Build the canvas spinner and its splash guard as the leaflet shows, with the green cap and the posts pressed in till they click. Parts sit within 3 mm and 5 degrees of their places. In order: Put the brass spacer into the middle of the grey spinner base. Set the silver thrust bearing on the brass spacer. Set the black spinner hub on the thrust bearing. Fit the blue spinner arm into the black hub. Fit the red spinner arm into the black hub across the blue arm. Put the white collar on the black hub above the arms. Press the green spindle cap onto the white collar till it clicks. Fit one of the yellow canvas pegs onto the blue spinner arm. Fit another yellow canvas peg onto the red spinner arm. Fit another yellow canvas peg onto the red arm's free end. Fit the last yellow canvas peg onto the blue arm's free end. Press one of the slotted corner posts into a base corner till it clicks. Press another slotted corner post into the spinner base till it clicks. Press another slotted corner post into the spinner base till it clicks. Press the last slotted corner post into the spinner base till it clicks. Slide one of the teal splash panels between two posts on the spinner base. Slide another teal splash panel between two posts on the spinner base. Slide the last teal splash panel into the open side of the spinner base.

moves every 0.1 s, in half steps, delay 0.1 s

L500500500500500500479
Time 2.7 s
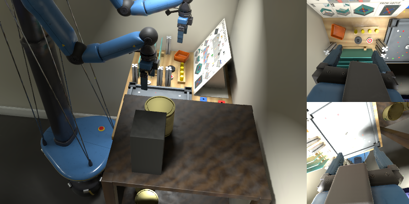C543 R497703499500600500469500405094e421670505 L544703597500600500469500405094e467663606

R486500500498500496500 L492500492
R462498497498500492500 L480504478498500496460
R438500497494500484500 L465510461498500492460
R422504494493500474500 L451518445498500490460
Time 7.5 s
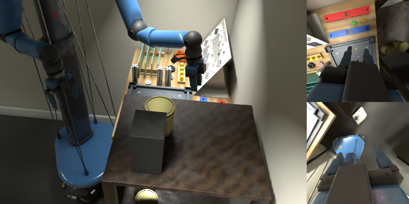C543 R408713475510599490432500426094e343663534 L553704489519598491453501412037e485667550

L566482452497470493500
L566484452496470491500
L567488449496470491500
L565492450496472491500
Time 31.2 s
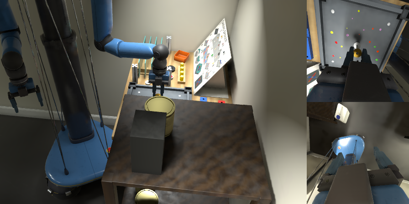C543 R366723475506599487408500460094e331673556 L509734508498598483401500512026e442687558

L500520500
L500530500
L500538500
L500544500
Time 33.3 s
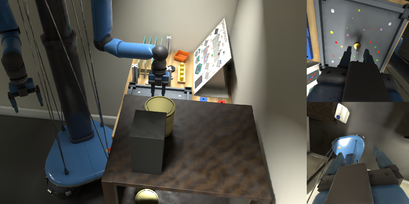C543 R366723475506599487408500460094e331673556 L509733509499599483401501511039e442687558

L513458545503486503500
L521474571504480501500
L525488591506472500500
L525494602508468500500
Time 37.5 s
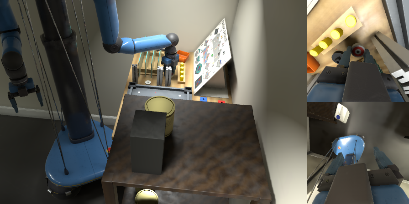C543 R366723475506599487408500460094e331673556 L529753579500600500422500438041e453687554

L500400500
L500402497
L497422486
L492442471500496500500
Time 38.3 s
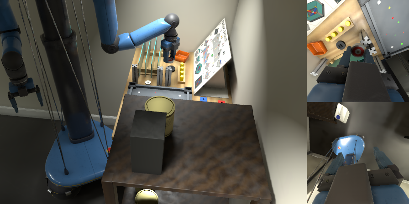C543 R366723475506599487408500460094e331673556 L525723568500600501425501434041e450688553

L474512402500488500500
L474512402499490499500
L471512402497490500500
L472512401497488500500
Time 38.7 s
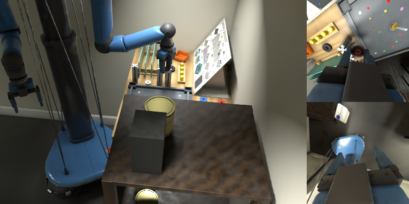C543 R366723475506599487408500460094e331673556 L519725547500600502430501428041e442687554

L474512402497488500500
L474512402499488501500
L474514402499490501500
L475518409497492500500
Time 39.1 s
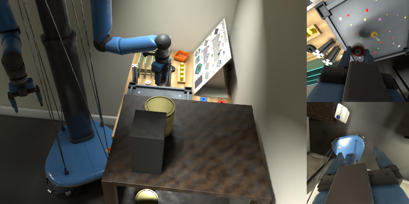C543 R366723475506599487408500460094e331673556 L513727526500600501437501422041e442687557

L483524436
L490526464
L497516483
L500504497500500500500
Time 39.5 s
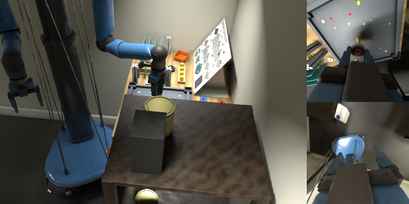C543 R366723475506599487408500460094e331673556 L508732511500600501440500420041e444687557

hold
hold
L500506500
L500512500499500499500
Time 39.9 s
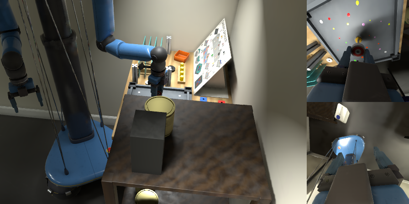C543 R366723475506599487408500460094e331673556 L508733511500600501440500420041e445687557

L500512500
L500512500
L500524500
L500538500
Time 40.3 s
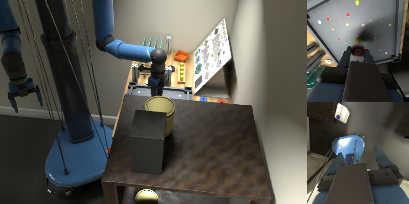C543 R366723475506599487408500460094e331673556 L508736511500600500440500420041e444687557

L500548500
L500552500
L499548501
L499536501500500500512
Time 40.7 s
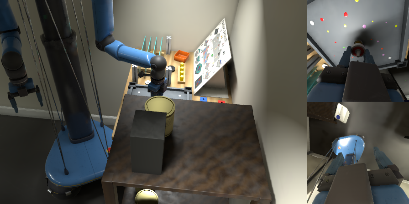C543 R366723475506599487408500460094e331673556 L508746511500600500440500420041e444687557

L500520500
hold
hold
hold
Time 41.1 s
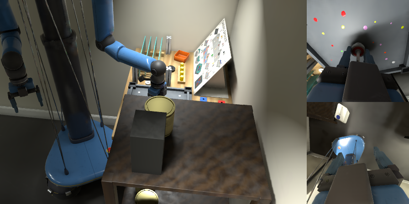C543 R366723475506599487408500460094e331673556 L508751511500600500440500420041e444687557

hold
hold
hold
L500470500
L499440501
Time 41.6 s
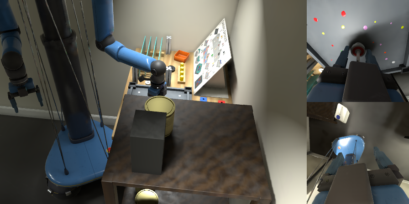C543 R366723475506599487408500460094e331673556 L508750511500600500440500420053e444687557

L500422506
L503418514500500500512
L510436534
L516460559500500500517
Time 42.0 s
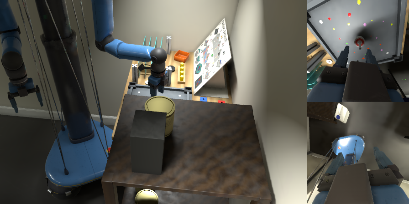C543 R366723475506599487408500460094e331673556 L509734513501600500440500420053e443687558

L521476580
L523480593
L526482598
L526484598
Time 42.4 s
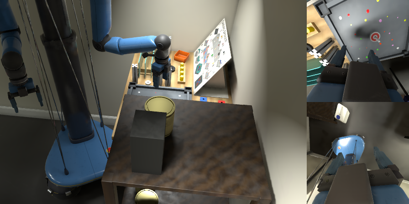C543 R366723475506599487408500460094e331673556 L514728531500600499440500420070e440687557

L526486598
L528488599
L527490601
L527492601
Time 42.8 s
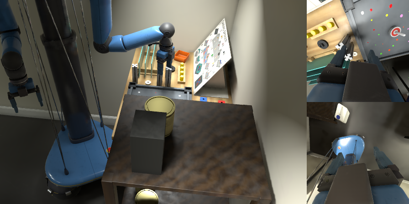C543 R366723475506599487408500460094e331673556 L520725553500600499440499420070e442687553

L528496599
L528502599
L528512599
L526522598
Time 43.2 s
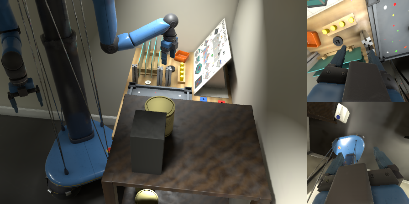C543 R366723475506599487408500460094e331673556 L526725574500600499440499420070e450688553

L526536592
L523552581
L517568564
L513580548
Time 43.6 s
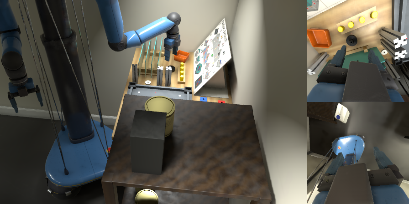C543 R366723475506599487408500460094e331673556 L531734593500600499440499420070e459687558

L510576528
L505562513
L502536504
hold
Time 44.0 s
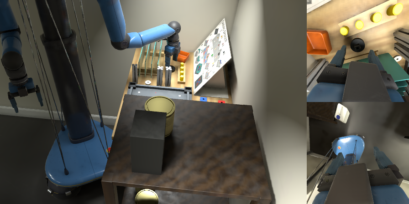C543 R366723475506599487408500460094e331673556 L532749598500600499440499420070e462686560

hold
hold
L500520500
L500542500501500501500
L500546500
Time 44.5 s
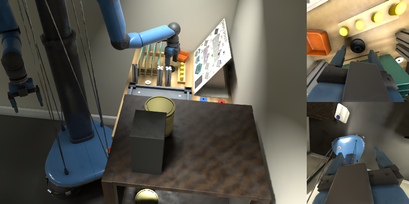C543 R366723475506599487408500460094e331673556 L532751598500600500440500420070e462686560

L500540500
L500524500
hold
hold
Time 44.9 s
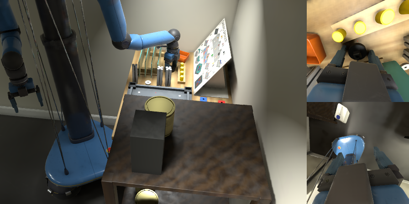C543 R366723475506599487408500460094e331673556 L532760598500600500440500420070e463686561

L500498500501498499473
L500500500
L500500500500500500500
hold
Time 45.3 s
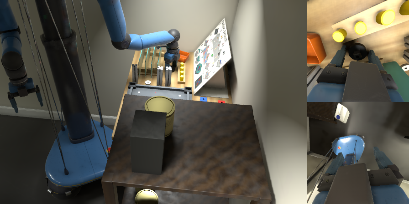C543 R366723475506599487408500460094e331673556 L532760599500600501441501419070e463686561

hold
hold
hold
hold
L499476499500502500500
